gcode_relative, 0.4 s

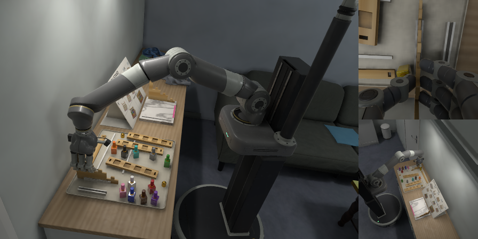R 763 134 876, 0 2 -100, 19 98 2, 2, tips 0 -14 176, 30 10 178, 0 10 178, -30 11 178. Base. Camera 558 920 1687, -16 -81 -57, -99 10 13

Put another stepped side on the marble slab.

G91 G1 X-3.0 Y-4.9 Z52.2 A0.0 B0.0 C0.0 S0.0
M100 (thumb) 0.0 9.8 -6.0
M100 (index) 0.0 -6.0 -3.1
M100 (middle) 0.0 -5.9 -3.1
M100 (ring) 0.0 -6.0 -2.3
